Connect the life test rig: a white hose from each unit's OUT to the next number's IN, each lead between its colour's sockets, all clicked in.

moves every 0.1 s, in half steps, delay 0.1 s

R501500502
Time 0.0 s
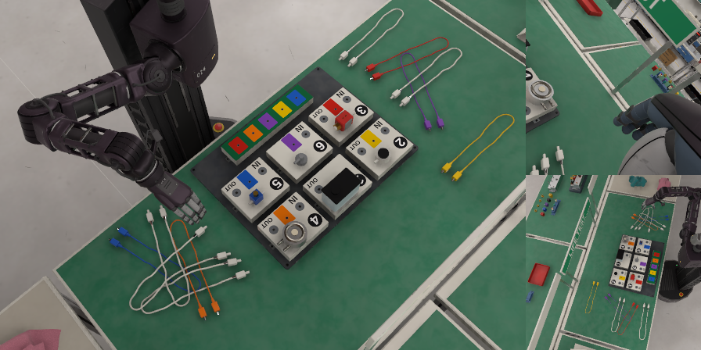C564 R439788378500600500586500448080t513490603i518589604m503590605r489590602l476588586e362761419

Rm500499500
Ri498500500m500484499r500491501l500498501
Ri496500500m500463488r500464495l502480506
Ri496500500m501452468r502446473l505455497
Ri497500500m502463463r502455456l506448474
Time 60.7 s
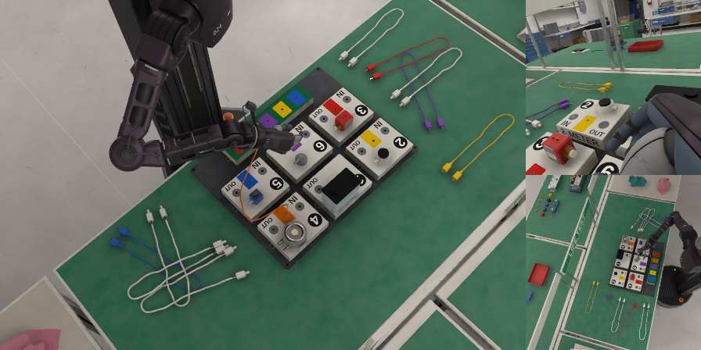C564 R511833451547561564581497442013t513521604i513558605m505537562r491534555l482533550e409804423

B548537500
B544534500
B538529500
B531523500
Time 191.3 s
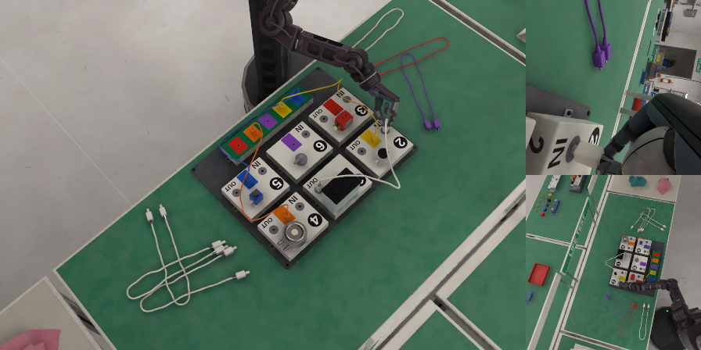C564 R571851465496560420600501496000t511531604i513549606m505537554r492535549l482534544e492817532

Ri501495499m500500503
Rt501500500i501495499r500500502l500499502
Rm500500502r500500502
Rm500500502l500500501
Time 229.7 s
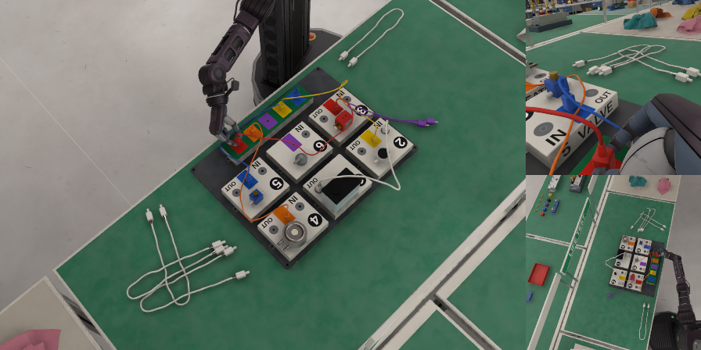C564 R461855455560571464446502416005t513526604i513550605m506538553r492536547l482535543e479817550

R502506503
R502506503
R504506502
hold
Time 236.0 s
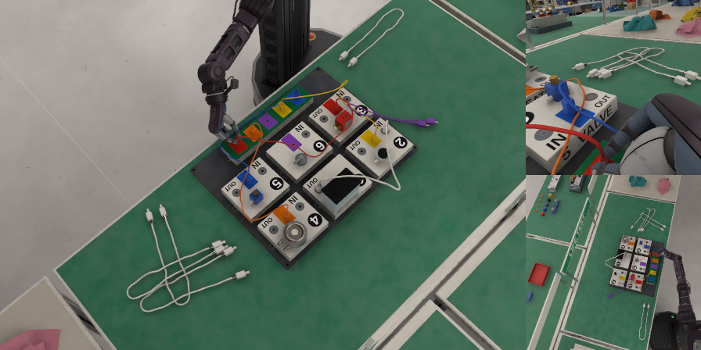C564 R461853455560572463446502416001t515529604i514548605m506538553r491536547l482535543e479818550

Rt499493500i499513499m500498504r500499503l500499502
R503494501t498495500i498513499m500500506r500498506l501498505
R498488501i499504500m500500505r500500503l500499502
R488476508i500499501m500501505r500500503l501498503
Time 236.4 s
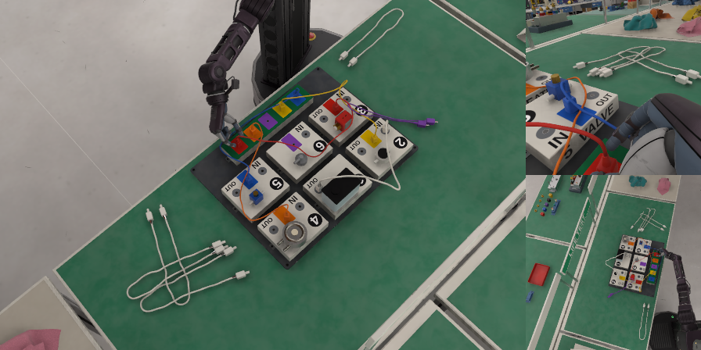C564 R461853455560572464446502416014t514521604i513560605m506536557r492535550l482534545e479818550

R478466517i500496501r500500502l501499502
R463454527m500500502l501499502
R456440532r500500502
R466418525l500500501
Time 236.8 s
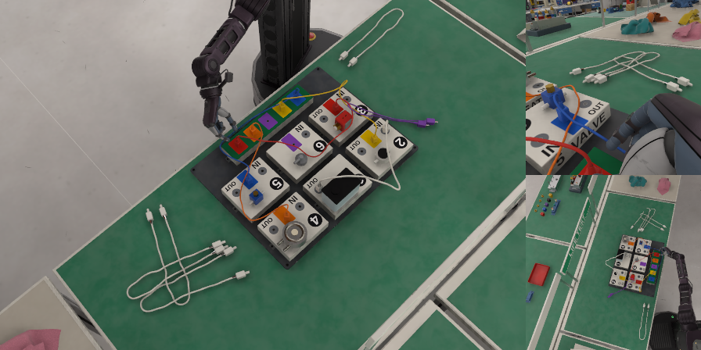C564 R455844459560572464446502416015t513520604i513558606m506537562r492534554l482532549e473815554

R486408512r500500501
R499438506
R504476502
hold
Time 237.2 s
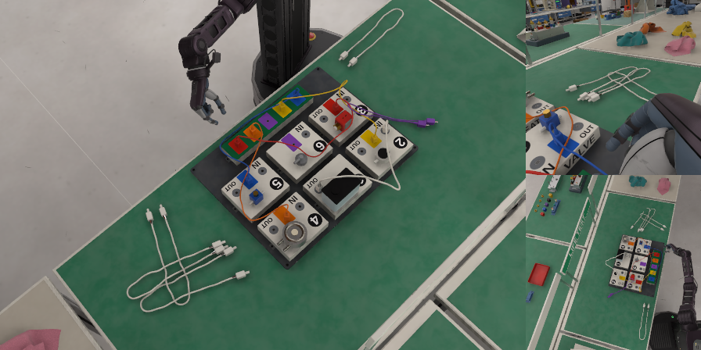C564 R451830462559572464446502416015t513520604i513558606m506536562r492534555l482532550e469812556

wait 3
R503500501
hold
R503500501
hold
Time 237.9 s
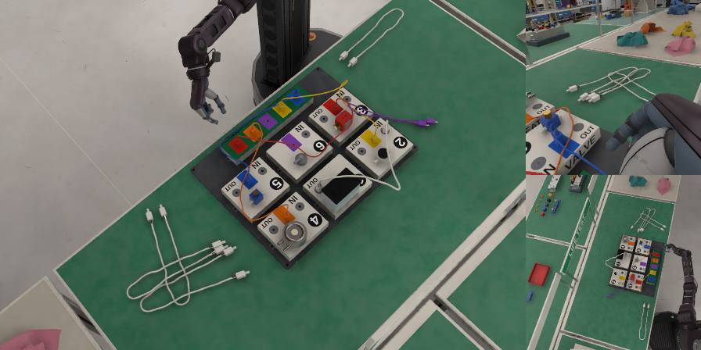C564 R451830461560572464446502416015t513520604i513558606m506536562r492534555l482532550e469811555

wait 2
B499494506
B498485516
B498473527
B497464537
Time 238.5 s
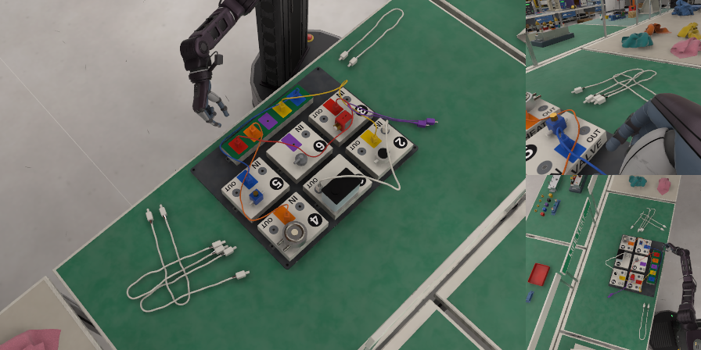C564 R455830454561571466450502414015t513520604i513558606m506536562r492534555l482532550e469811548

B496455545
B496451549
B497449552
B497450552
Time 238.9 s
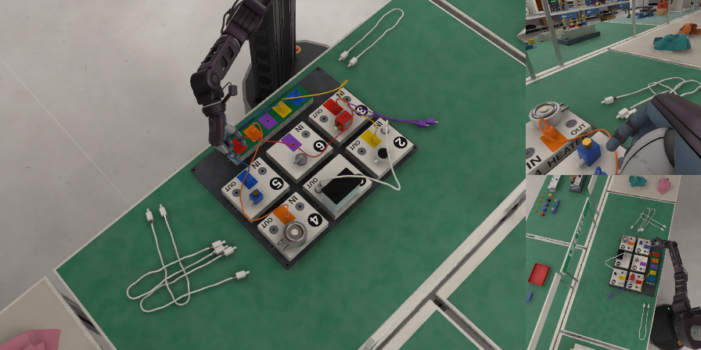C564 R471830427565571475463502407015t513520604i513558606m506536562r492534555l482532550e471811523

B497451550
B497457544
B497465536
B497474527
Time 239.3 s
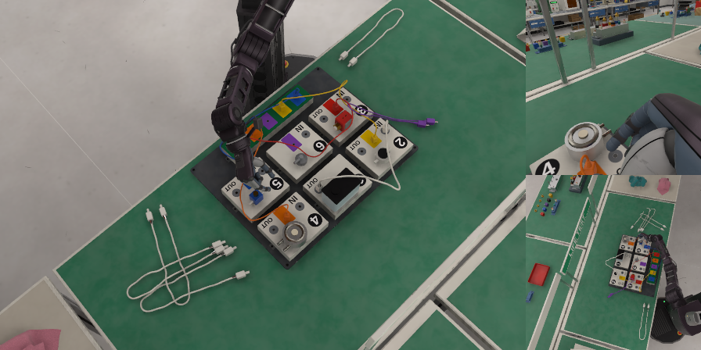C564 R488830407568572484474502403015t513520604i513558606m506536562r492534555l482532550e476812505

B498485516
hold
hold
hold
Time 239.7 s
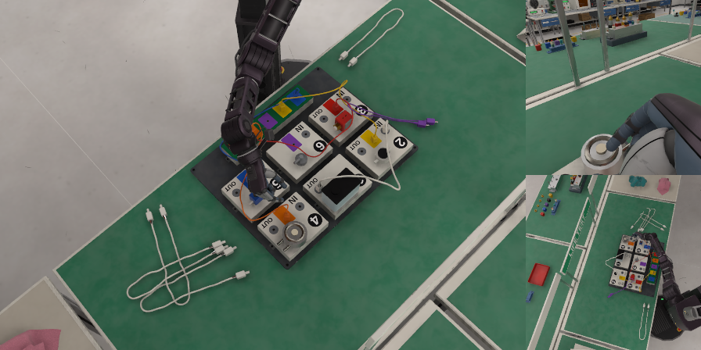C564 R494830402568572486478502402015t513520604i513558606m506536562r492534555l482532550e478812497

hold
hold
hold
hold
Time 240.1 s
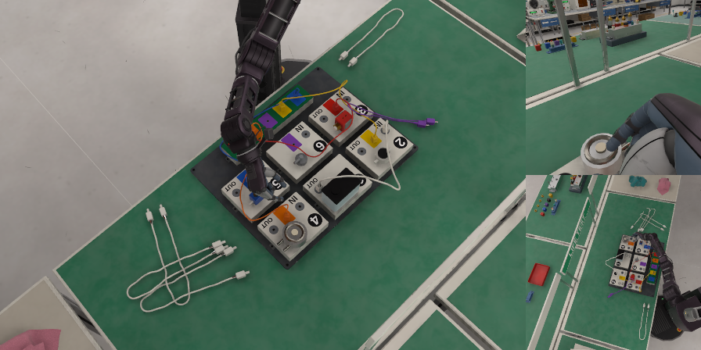C564 R494830402568572486478502402015t513520604i513558606m506536562r492534555l482532550e478811497

hold
hold
hold
R508486502499498503500
R518474505497492507500
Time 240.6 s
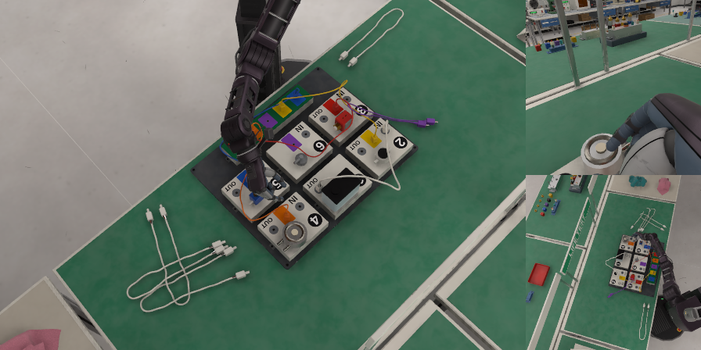C564 R494830402568572486478502402015t513520604i513558606m506536562r492534555l482532550e478811497

R544472509493476514500
R573478511488462525500
R587480514484454530500
R584480518484452530500
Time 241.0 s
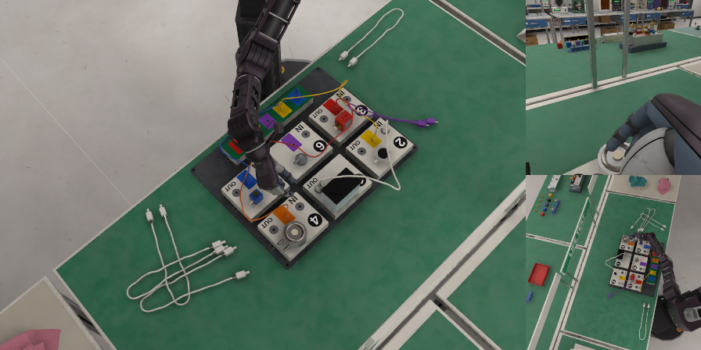C564 R502825404562578493494495400015t513520604i513558606m506536562r492534555l482532550e479810495

R582484522483452528500
R582490525482452527500
R583494526482452524500
R581496527482452524500
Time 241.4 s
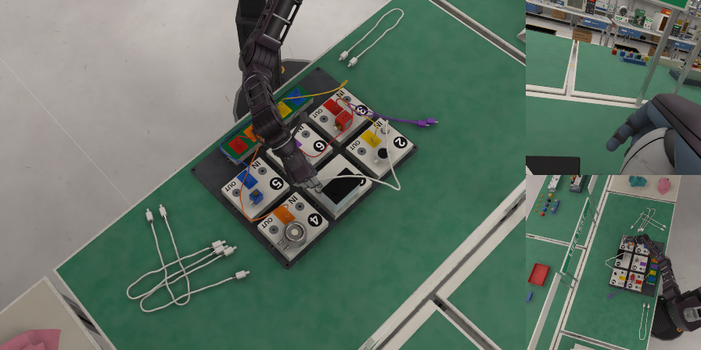C564 R521823409543590501536484408015t513520604i513558606m506536562r492534555l482532550e481807491

R578498530480452523500
R577498532478450522500
R574498535479450519500
R572498536479450519500
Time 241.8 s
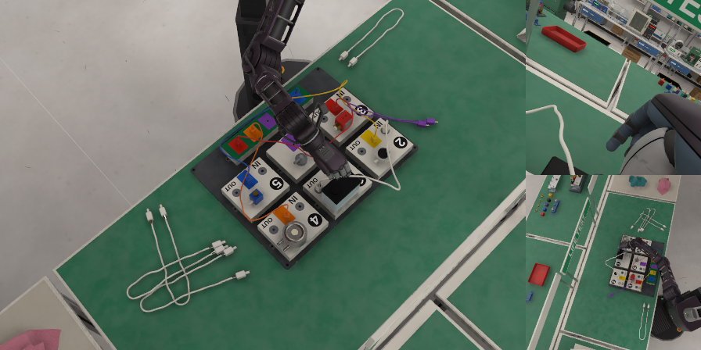C564 R537823415527596499568481430015t513520604i513558606m506536562r492534555l482532550e484806488

R572498538478450517500
R570498540477450516500
R568498543477450516500
R566498545477450513500
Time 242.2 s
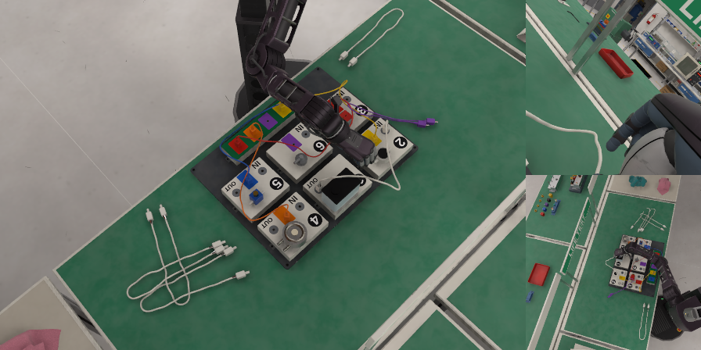C564 R550823422517598492589481459015t513520604i513558606m506536562r492534555l482532550e486804486

R563498544476448511500
R563500547476448511500
R562500550478450510500
R558500550477450508500
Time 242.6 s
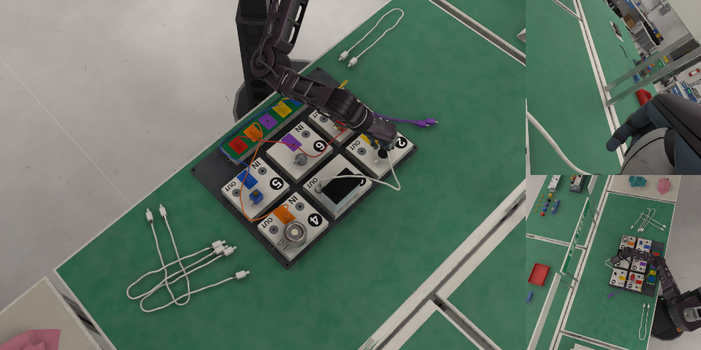C564 R563823431513597479599486498015t513520604i513558606m506536562r492534555l482532550e490802483

R556500551476448507500
R556500554476446504500
R552500556478448503500e518482483
R552498559478448503500
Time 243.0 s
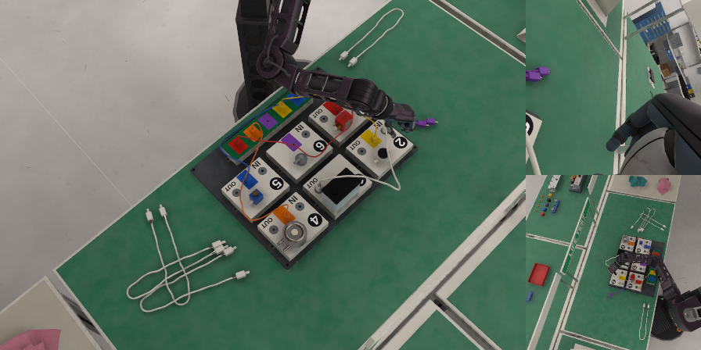C564 R575823441518593468593495537015t513520604i513558606m506536562r492534555l482532550e494800480

R547500560477448501500
R546504561477448501500
R542516563477448498500
R541534564479448497500
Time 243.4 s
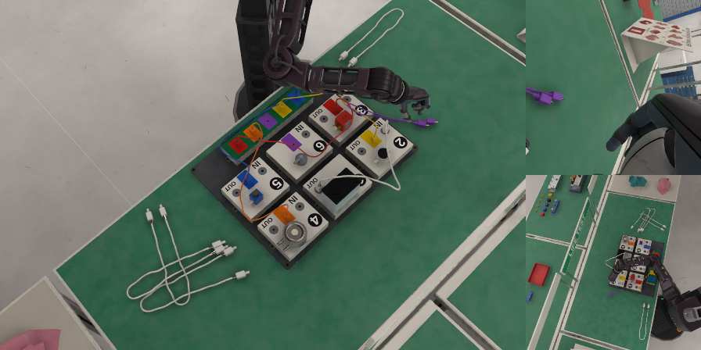C564 R586823454531587461571506570015t513520604i513558606m506536562r492534555l482532550e498796477

R538564566481448496500
R534590564481448496500
R527604559482454495500
R522610550485462496500
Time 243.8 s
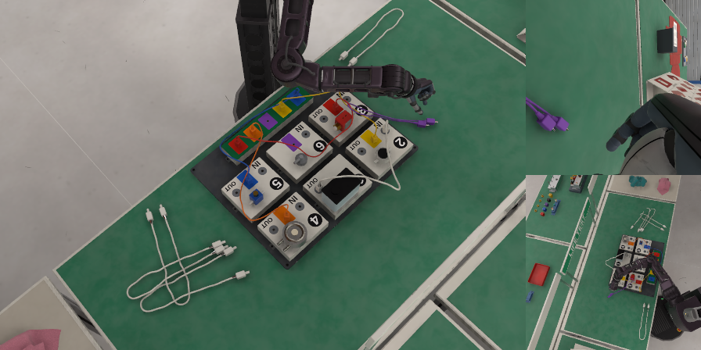C564 R595838469549579464537519591015t513520604i513558606m506536562r492534555l482532550e504799477

R512604533492478496500
R503586512499492498500
R499552503500498500500
hold
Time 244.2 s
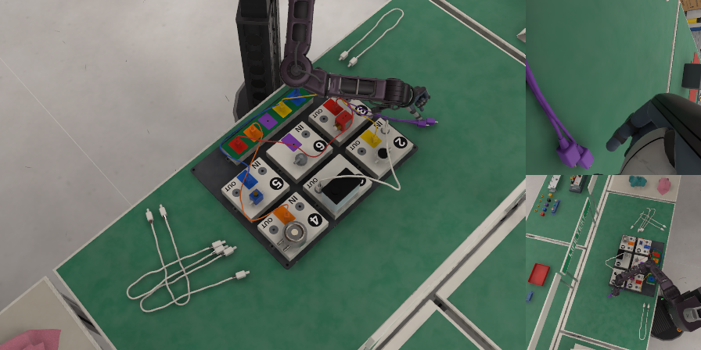C564 R597857474556576468524522594015t513520604i513558606m506536562r492534555l482532550e506807481

R499500503
hold
hold
hold
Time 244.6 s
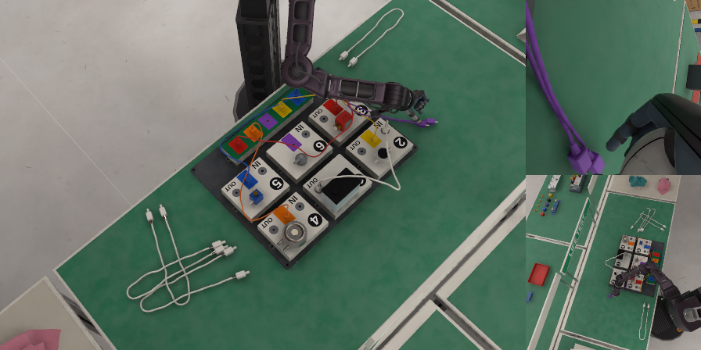C564 R597859475556577468524522594015t513520604i513558606m506536562r492534555l482532550e507808482

R500498500
R497498499
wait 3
R510518501
R514534500
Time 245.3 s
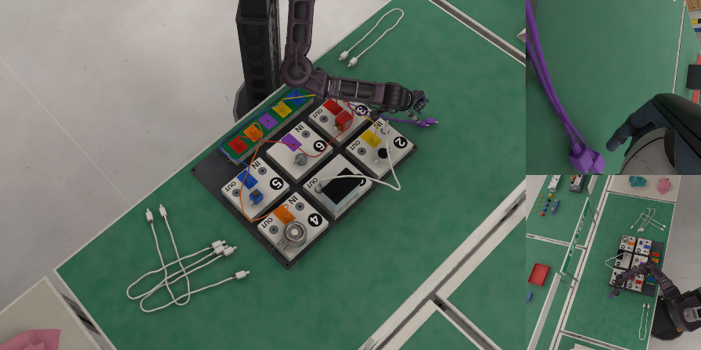C564 R597859474556577468524522594015t513520604i513558606m506536562r492534555l482532550e506808481

R513536501
R506528501
R499518503
R498508501
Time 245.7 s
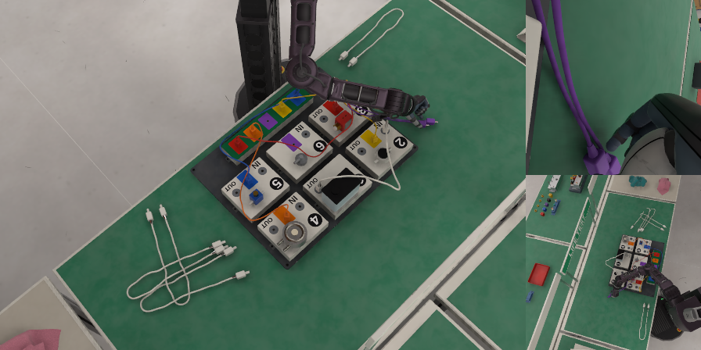C564 R599867474556577468524522595015t513520604i513558606m506536562r492534555l482532550e510812484

hold
hold
Rt500505500i501494500
hold
Ri501494500
